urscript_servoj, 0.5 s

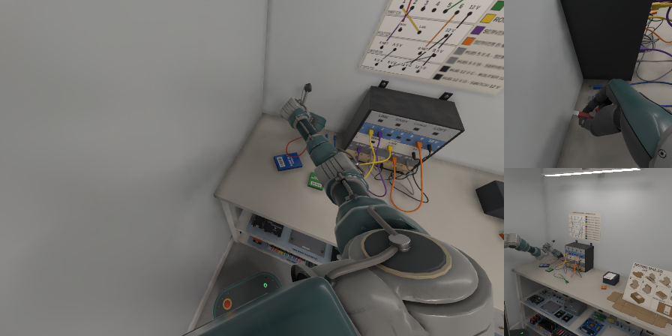R joints 44 33 -24 50 -11 -89 153, 620 -556 64, 50 -48 -72, -76 -65 -10, 0, tips 16 36 125, 16 56 126, 6 45 63, -10 42 56, -22 42 51. Torso joints 722. Base. Camera 121 -32 633, 53 -21 -82, -37 -93 0
servoj([0.7693, 0.5753, -0.4166, 0.8804, -0.1948, -1.5473, 2.6718])
rq_move(255)
set_thumb([0.016, 0.036, 0.125])
set_index([0.016, 0.056, 0.126])
set_middle([0.006, 0.045, 0.063])
set_ring([-0.010, 0.042, 0.056])
set_little([-0.022, 0.042, 0.051])
set_torso([0.722])
set_base([0.000, 0.000, 0.0000])

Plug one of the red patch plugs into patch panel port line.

servoj([0.5731, 0.7086, -0.2185, 1.3043, -0.0251, -1.5596, 2.6676])
set_thumb([0.018, 0.060, 0.116])
set_index([0.021, 0.031, 0.116])
set_middle([0.006, 0.045, 0.062])
set_ring([-0.010, 0.044, 0.056])
